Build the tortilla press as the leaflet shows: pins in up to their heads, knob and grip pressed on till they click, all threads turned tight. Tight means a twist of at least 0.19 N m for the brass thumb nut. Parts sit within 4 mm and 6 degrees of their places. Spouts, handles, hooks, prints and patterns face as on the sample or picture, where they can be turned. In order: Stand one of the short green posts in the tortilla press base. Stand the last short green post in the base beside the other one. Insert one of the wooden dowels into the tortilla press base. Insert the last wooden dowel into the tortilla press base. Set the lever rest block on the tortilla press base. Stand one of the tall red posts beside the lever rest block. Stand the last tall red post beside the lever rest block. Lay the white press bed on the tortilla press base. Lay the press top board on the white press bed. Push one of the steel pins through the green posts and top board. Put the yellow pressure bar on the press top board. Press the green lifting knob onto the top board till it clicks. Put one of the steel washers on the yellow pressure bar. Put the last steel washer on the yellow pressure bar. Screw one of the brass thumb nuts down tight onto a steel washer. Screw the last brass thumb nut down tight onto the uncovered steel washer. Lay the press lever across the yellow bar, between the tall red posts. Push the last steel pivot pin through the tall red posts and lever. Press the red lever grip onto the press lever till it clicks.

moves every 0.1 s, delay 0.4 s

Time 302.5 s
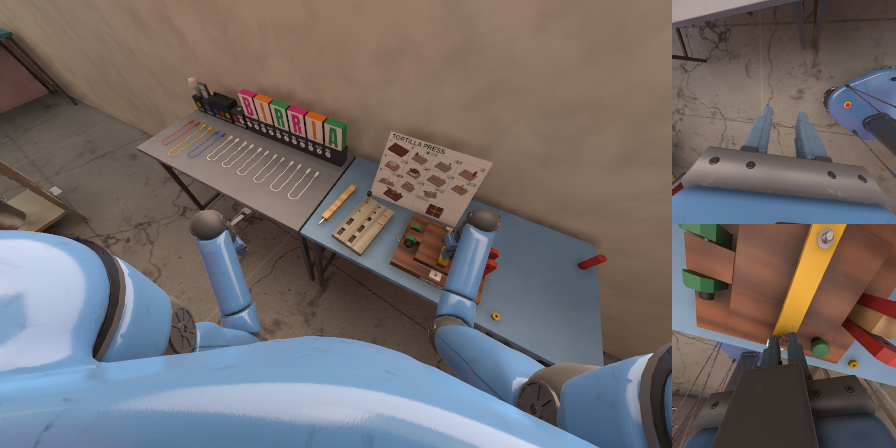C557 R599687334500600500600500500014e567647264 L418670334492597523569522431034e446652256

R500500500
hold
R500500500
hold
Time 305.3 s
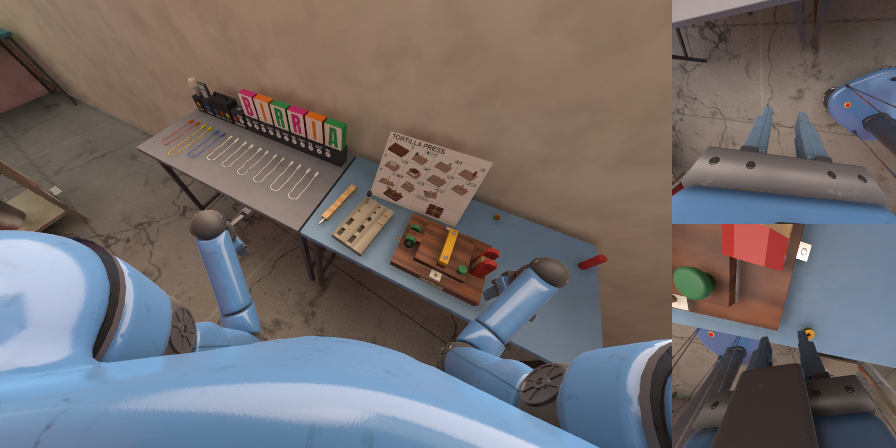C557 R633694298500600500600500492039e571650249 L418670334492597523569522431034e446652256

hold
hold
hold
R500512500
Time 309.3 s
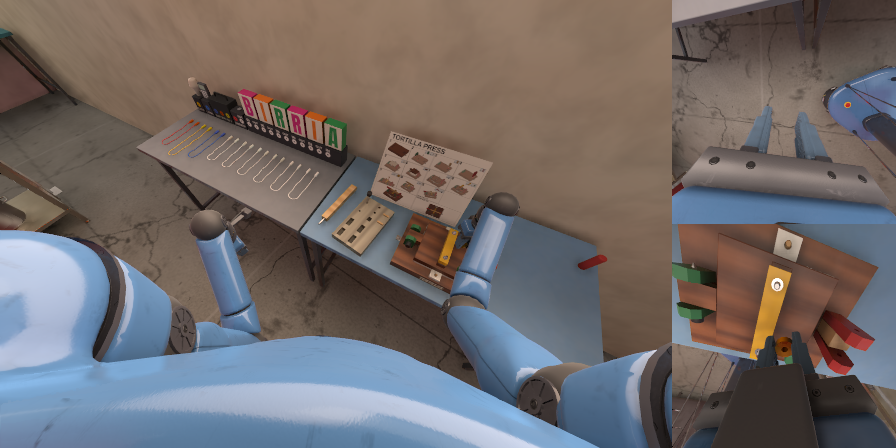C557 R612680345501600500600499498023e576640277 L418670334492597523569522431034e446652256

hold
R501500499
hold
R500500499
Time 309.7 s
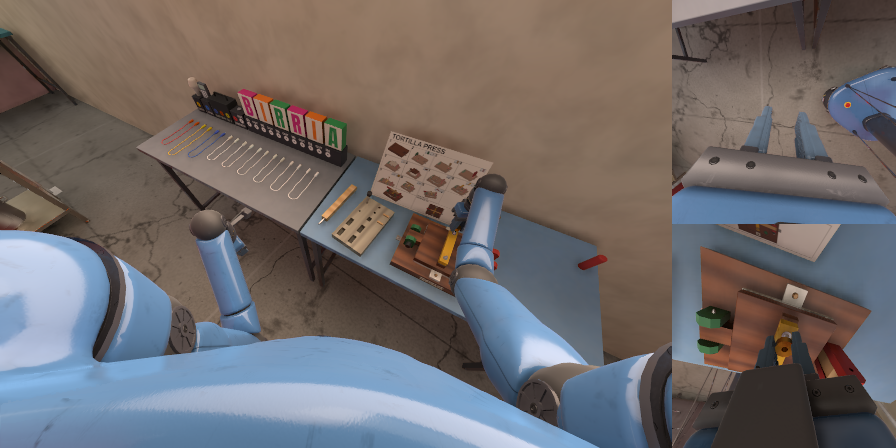C557 R614684362500600499600500500023e580629290 L418670334492597523569522431034e446652255

R500501497
R500501495
R500501494
R501500494
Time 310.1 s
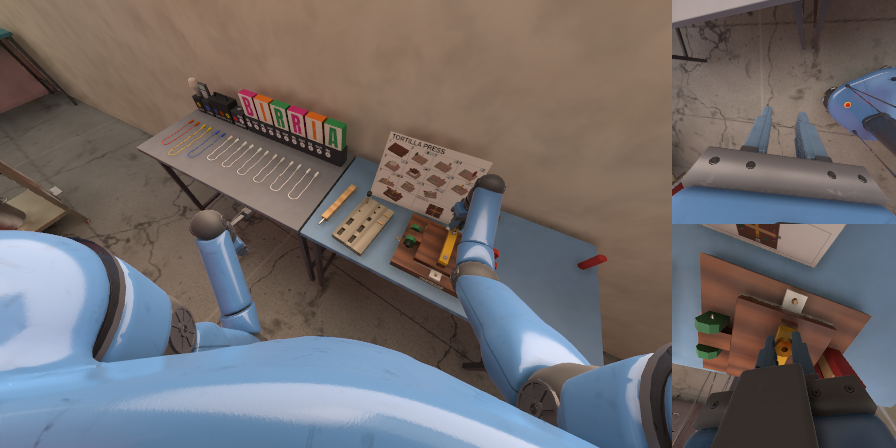C557 R614684364500600500600500500023e580628291 L418670334492597523569522431034e446652256

R501500494
R500501496
hold
R500501500
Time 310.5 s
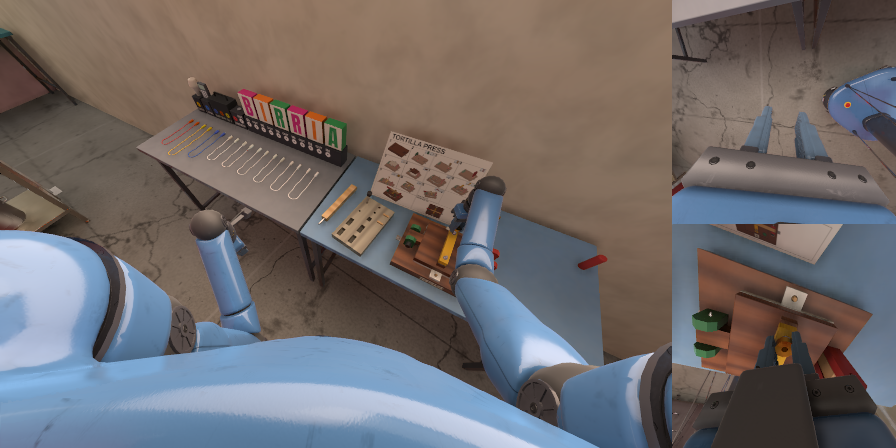C557 R614685362500600500600500500023e580630289 L418670334492597523569522431034e446652255

R500501500
R500502500
R500502499
R500503499
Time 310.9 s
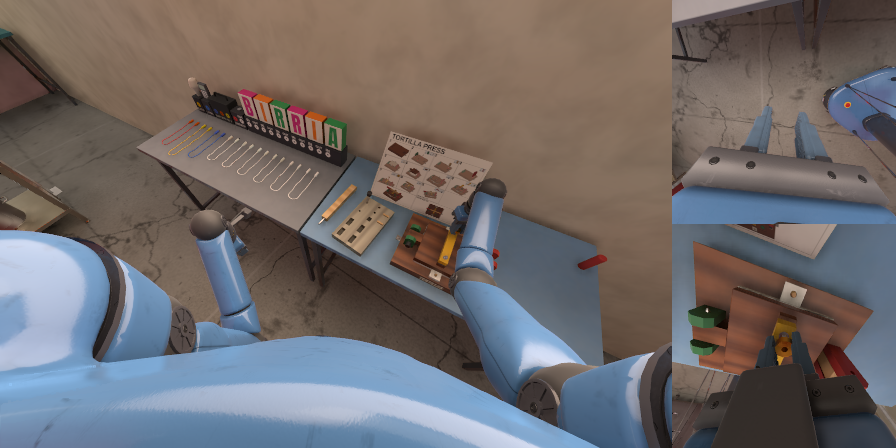C557 R614685360500600500600500500023e579631288 L418670334492597523569522431034e446652256

R500504500
R500505500
R500505499
R500506499
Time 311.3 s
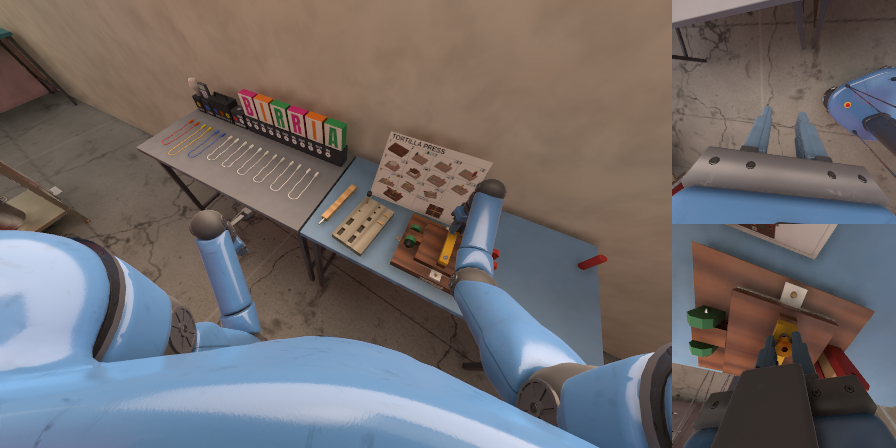C557 R614686360500600500600500500023e579631288 L418670334492597523569522431034e446652256

R500500500
hold
hold
hold
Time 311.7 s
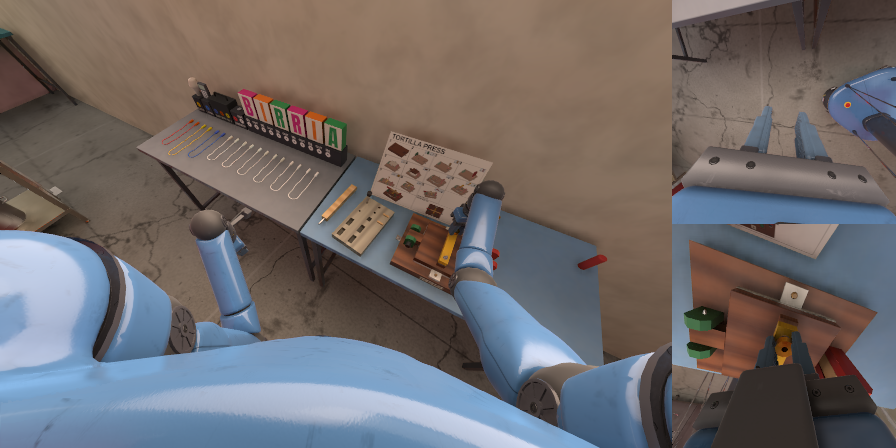C557 R615688360500600500600500500023e580631288 L418670334492597523569522431034e446652256

hold
hold
R500500500500504500500
R500500500500523500500
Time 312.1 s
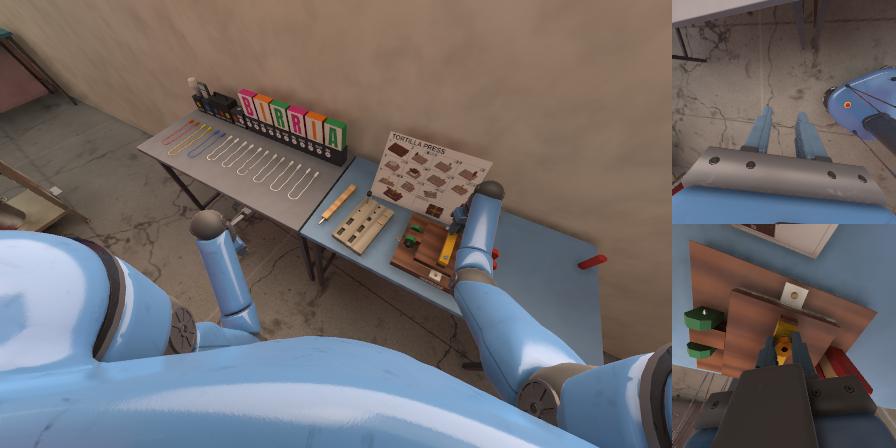C557 R614688360500600500600500500023e579631288 L418670334492597523569522431034e446652256

R500500500500543500500
R500500500500551500500
R500500500500553500500
R500500500500554500500
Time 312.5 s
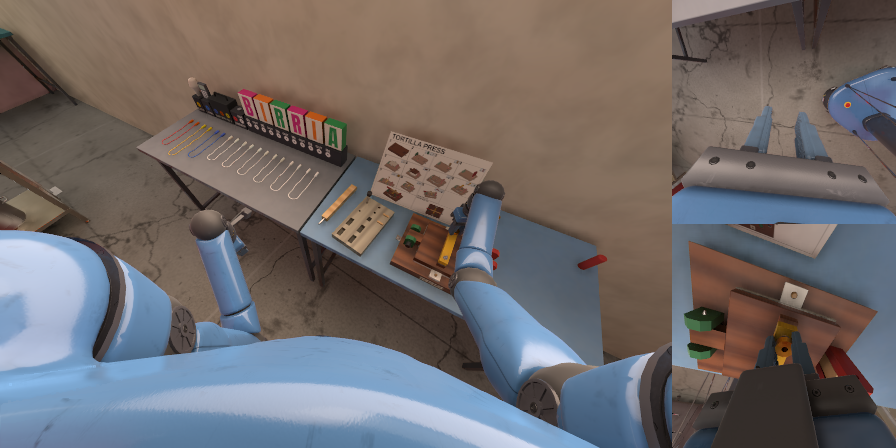C557 R614688360500600500600500497023e579631288 L418670334492597523569522431034e446652256

R500500500501554500500
R500500500501554499500
R499500500500553500500
R499500501500553500500
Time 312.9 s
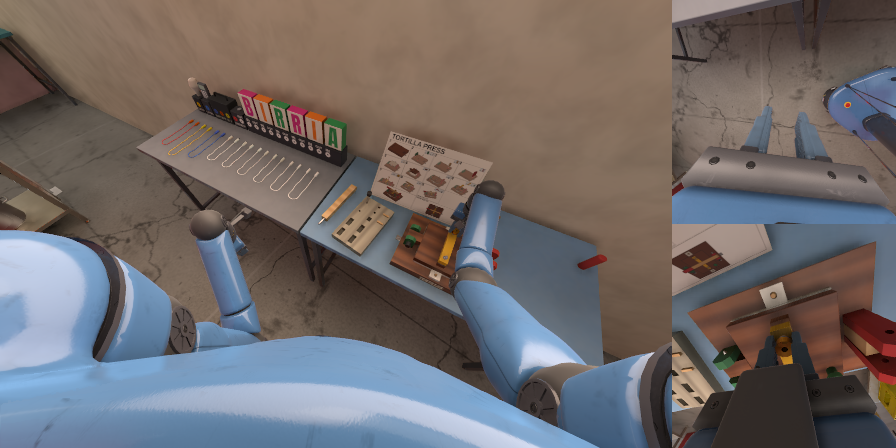C557 R614688360500600500573500431023e579631289 L418670334492597523569522431034e446652256

R500500501500554500500
R500500500500554500500
R500499500500554499500
R500499501500553499500
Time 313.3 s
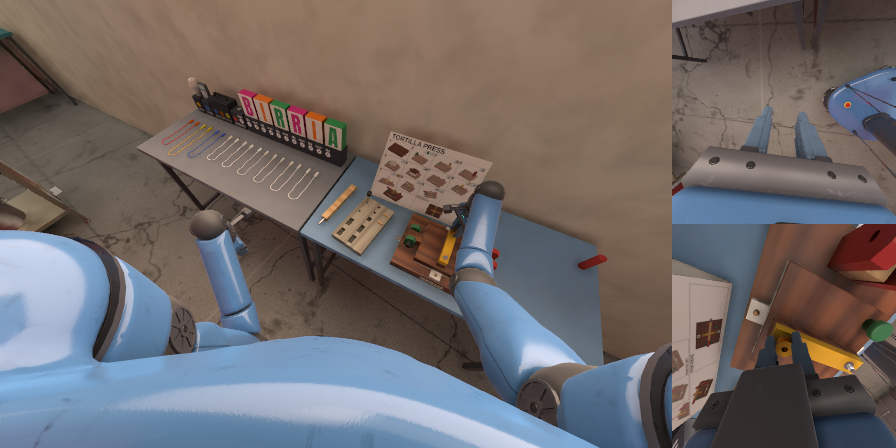C557 R615688360500600500499500400023e579631288 L418670334492597523569522431034e446652256

R500499501500553499500
R500499500501554499500
R500499500501551499510
R501499500500536500509
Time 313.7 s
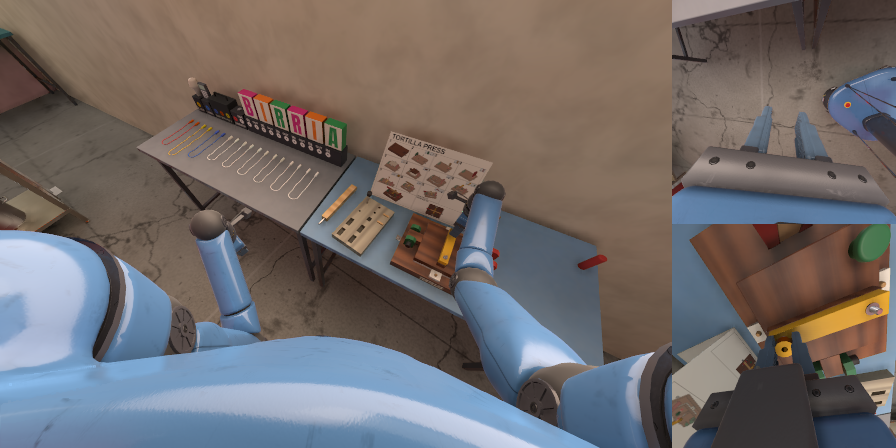C557 R614688360500600500425500433023e580631288 L418670334492597523569522431034e446652256

R501499500500520500500
R500499500500509499500
R500500500
hold
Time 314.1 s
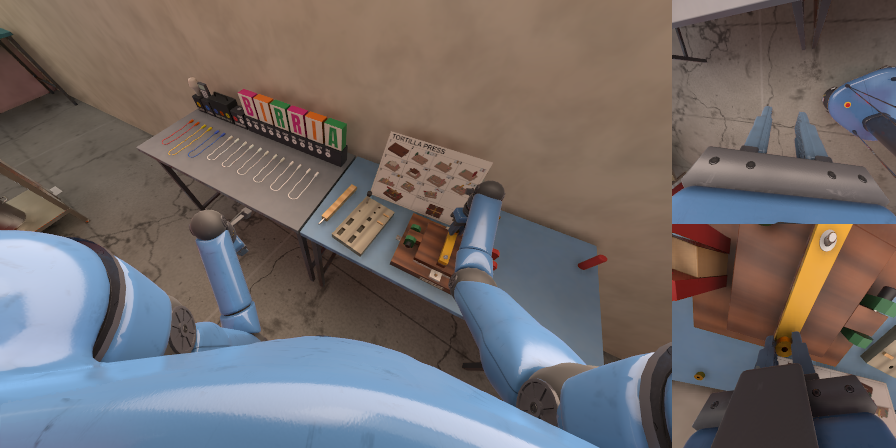C557 R614688360500600500400500507023e579631288 L418670334492597523569522431034e446652256

hold
hold
hold
R500500499500477500500
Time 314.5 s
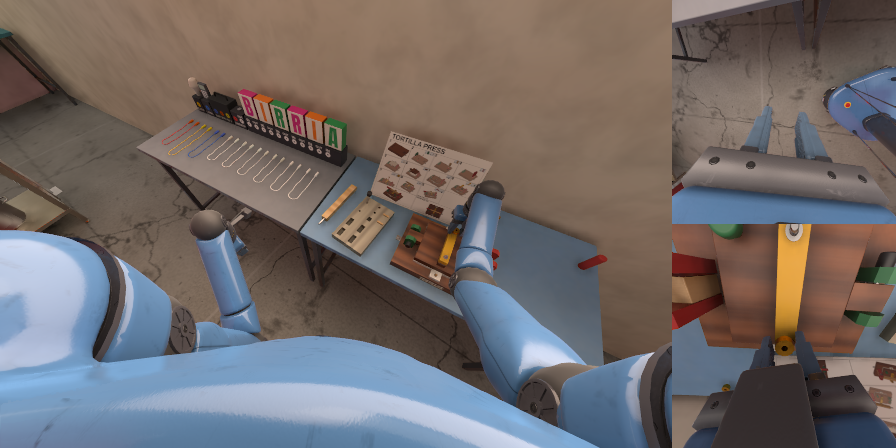C557 R614688360500600500403500526032e579631288 L418670334492597523569522431034e446652256

R500500499500454500500
R500499500500447500500
R500499500500446501500
R500500500500446501500
R500500500500446500500
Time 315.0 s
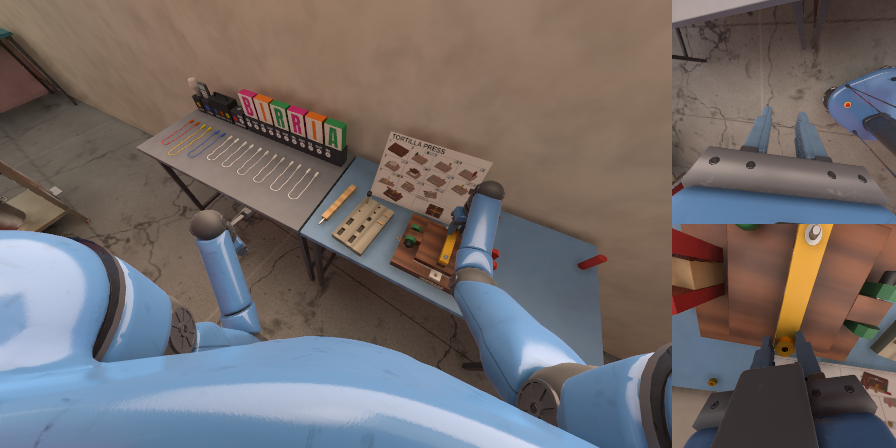C557 R615688360500600500400500501032e579631288 L418670334492597523569522431034e446652256

R500500500500446500500
R500500500500447500500
R500499500500447500500
R500499499499446500500
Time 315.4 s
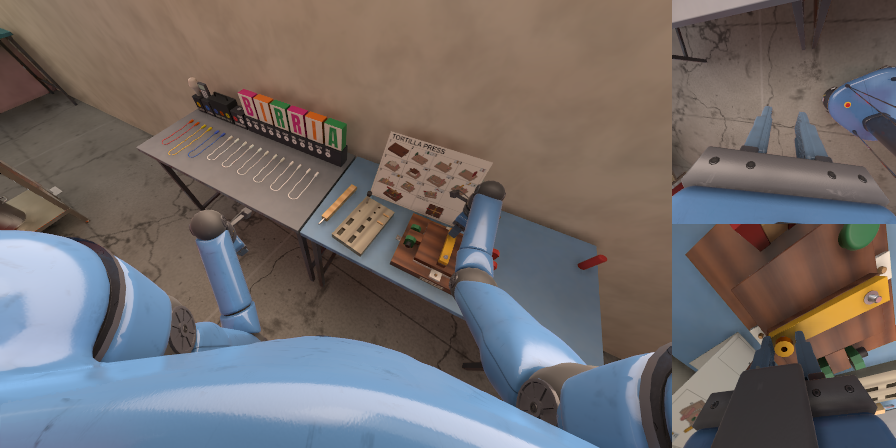C557 R615688360500600500431500427032e580631288 L418670334492597523569522431034e446652256

R500500499499446500500
R500500500500446500500
R500500500500446500500
R500500500500446500500
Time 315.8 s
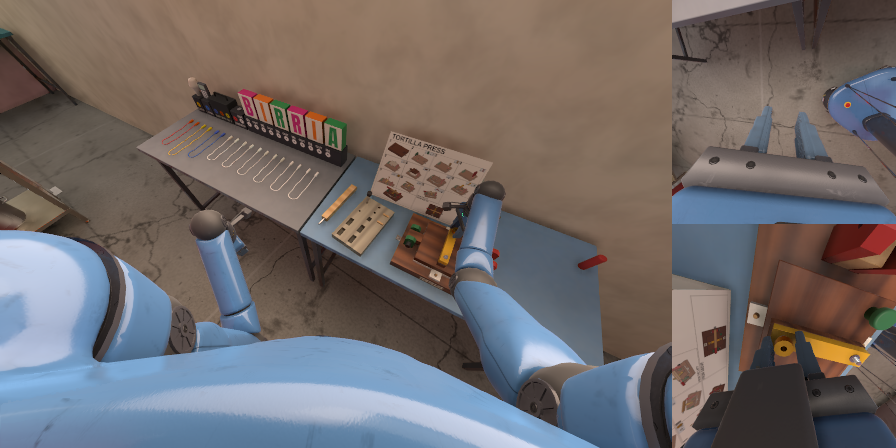C557 R615688360500600500507500400032e580631288 L418670334492597523569522431034e446652256

R499500500500446500500
R500499500500446500500
R500499500499446500500
R500500500499447500500
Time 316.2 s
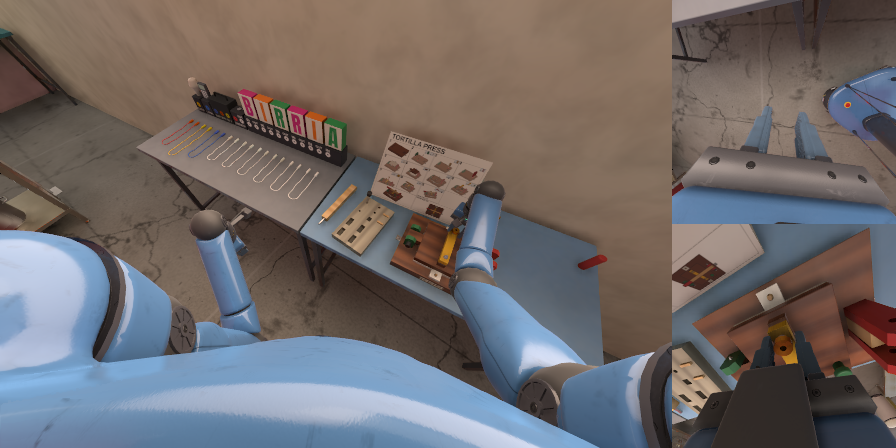C557 R615688360500600500572500430032e579631288 L418670334492597523569522431034e446652256

R500500500500446500500
R500499499500446500500
R500500499500446500500
R500500500500446500500
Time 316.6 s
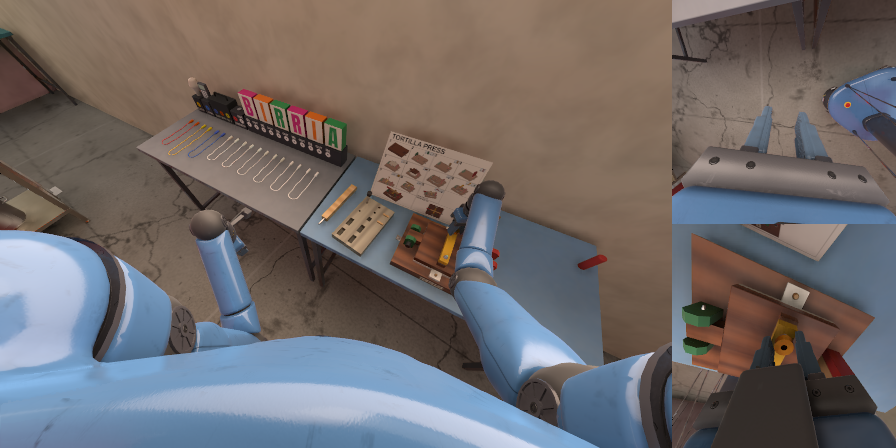C557 R615688360500600500599500516032e579631288 L418670334492597523569522431034e446652256

R500500500499447500500
R500499500499447500500
R500499500500446500500
R500500500500446500500
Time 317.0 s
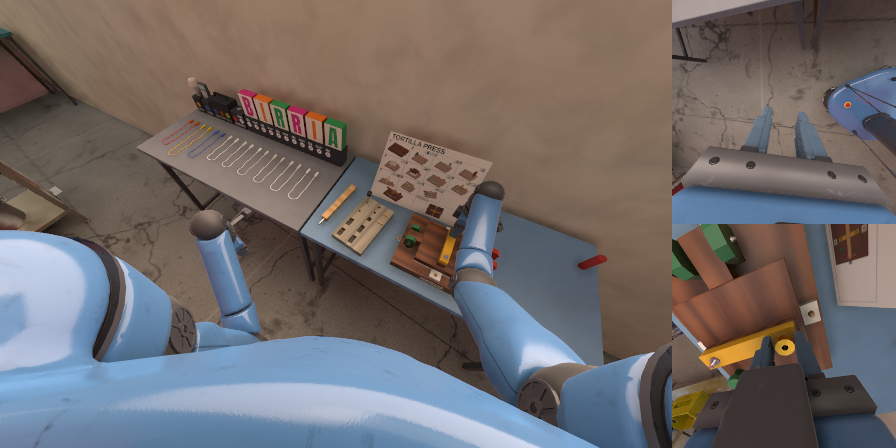C557 R615688360500600500555500584032e579631288 L418670334492597523569522431034e446652256

R500500499500446500500
R500500499500449501468
R500501499500464500500
R500501499500480500500
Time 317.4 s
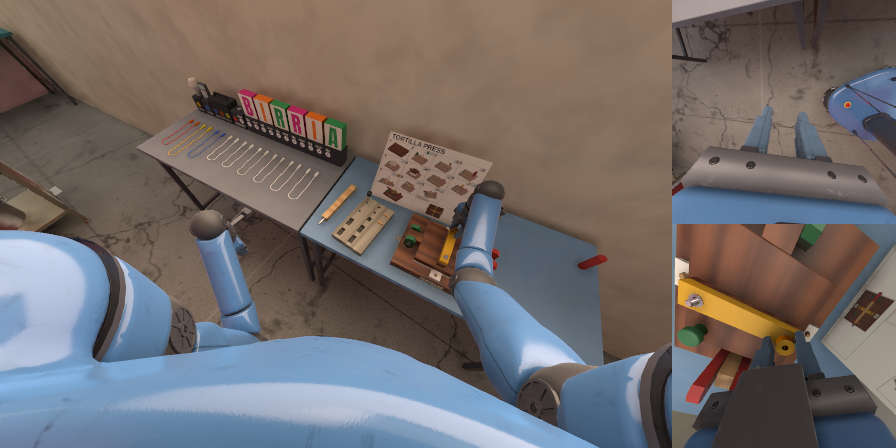C557 R615688360500600500476500597032e579631288 L418670334492597523569522431034e446652256

R500501499500491500500
hold
hold
hold
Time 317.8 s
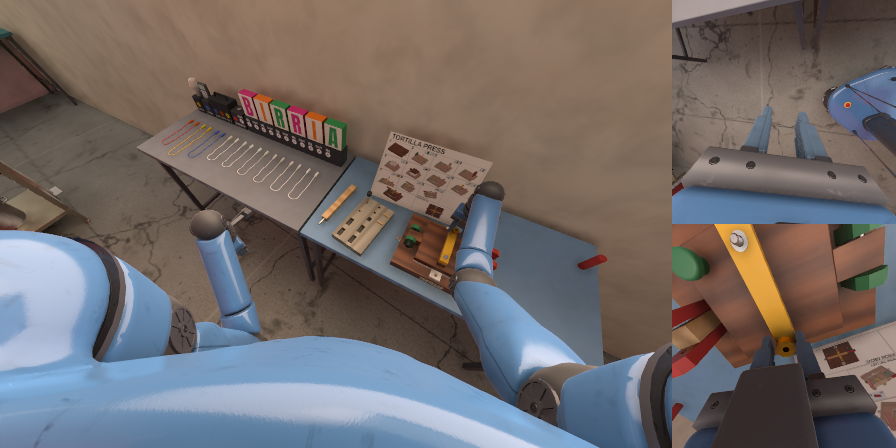C557 R614688360500600500423500563029e579631288 L418670334492597523569522431034e446652256

hold
R500500499500523500500
R500500499500546500500
R500500499500554500500
R501500499500555500500
R501500499500555500500
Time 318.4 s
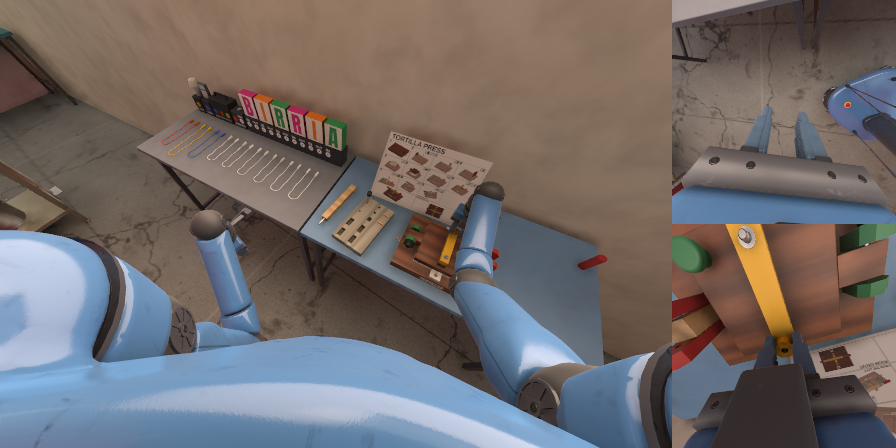C557 R615688360500600500420500559025e579631288 L418670334492597523569522431034e446652256

R501500499500554500500
R501500499500555500500
R501500499500555500500
R501500499500555499500
